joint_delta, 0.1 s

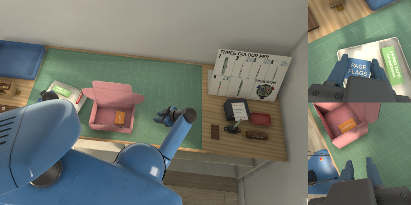R joints 28 9 103 43 -111 -80, 487 -270 155, 24 60 -77, 93 -37 0, 30. L joints 7 7 91 -26 -71 45, 569 371 73, 40 46 -79, 76 -65 0, 51. Torso joints 732. Base. Camera -94 -227 1381, 48 -1 -88, 9 -99 6

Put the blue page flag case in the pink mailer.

L449461571507472481490 B500500500
